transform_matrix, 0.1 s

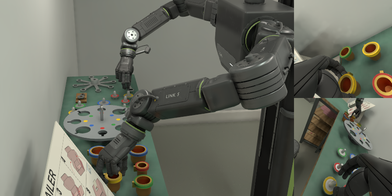R 424 -321 834, 0 0 -100, 34 94 0, 24, tips 13 21 104, 20 58 105, 5 58 105, -8 34 55, -17 33 50. L 517 332 845, 0 0 -100, -91 -42 0, 38, tips 13 -11 105, 20 -61 105, 6 -62 105, -8 -34 52, -17 -33 47. Base. Camera 539 1175 1419, -12 -91 -39, -99 13 1
right matrix: -0.942 0.336 -0.001 0.424 0.336 0.942 0.002 -0.321 0.001 0.001 -1.000 0.834; gripper: 0.024; thumb: 0.013 0.021 0.104; index: 0.020 0.058 0.105; middle: 0.005 0.058 0.105; ring: -0.008 0.034 0.055; little: -0.017 0.033 0.050
left matrix: 0.420 -0.907 0.002 0.517 -0.907 -0.420 0.005 0.332 -0.004 -0.004 -1.000 0.845; gripper: 0.038; thumb: 0.013 -0.011 0.105; index: 0.020 -0.061 0.105; middle: 0.006 -0.062 0.105; ring: -0.008 -0.034 0.052; little: -0.017 -0.033 0.047
base: 0.000 0.000 0.000

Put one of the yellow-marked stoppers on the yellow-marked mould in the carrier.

right matrix: -0.942 0.336 0.000 0.424 0.336 0.942 0.002 -0.321 0.001 0.002 -1.000 0.835; index: 0.020 0.057 0.105; middle: 0.005 0.057 0.105; ring: -0.009 0.034 0.055; little: -0.018 0.033 0.050
left matrix: 0.298 -0.954 0.001 0.514 -0.954 -0.298 0.005 0.317 -0.004 -0.003 -1.000 0.885; gripper: 0.023; thumb: 0.014 -0.024 0.103; index: 0.019 -0.055 0.104; middle: 0.005 -0.055 0.103; ring: -0.008 -0.034 0.050; little: -0.017 -0.033 0.045
